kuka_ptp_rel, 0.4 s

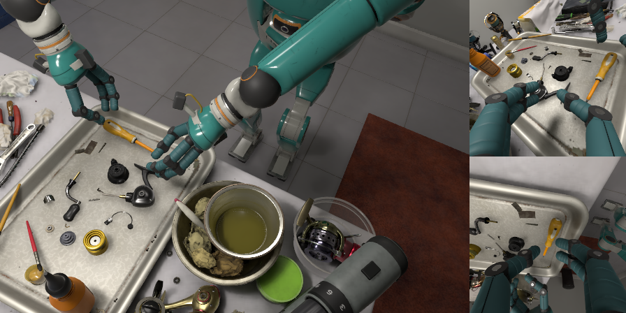R joints 139 58 -104 48 -43 84 1, 689 -196 819, -3 40 -92, -97 -24 -8, 24, tips 0 -20 145, 12 20 147, -12 20 146. L joints 162 37 -144 83 -147 -3 0, 732 -34 817, 58 -53 -61, -79 -54 -28, 27, tips 0 23 146, 12 -22 146, -12 -21 146. Torso joints 230. Camera 1026 223 1375, -55 -20 -81, -46 88 9

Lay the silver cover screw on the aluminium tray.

R: PTP_REL {A1 0.70, A2 0.27, A3 2.45, A4 -0.38, A5 -2.55, A6 -0.16, A7 -14.29}
R: GRIP(18.1)
R: SET_thumb({thumb_x 0.0, thumb_y 1.0, thumb_z -0.3})
R: SET_index({index_x 0.0, index_y -2.5, index_z -0.5})
R: SET_middle({middle_x 0.0, middle_y -2.3, middle_z -0.3})
L: PTP_REL {A1 -1.76, A2 3.57, A3 8.59, A4 7.83, A5 7.27, A6 18.96, A7 -6.61}
L: GRIP(41.3)
L: SET_thumb({thumb_x 0.0, thumb_y 5.4, thumb_z 0.0})
L: SET_index({index_x 0.0, index_y -5.7, index_z 0.0})
L: SET_middle({middle_x 0.0, middle_y -6.0, middle_z 0.0})
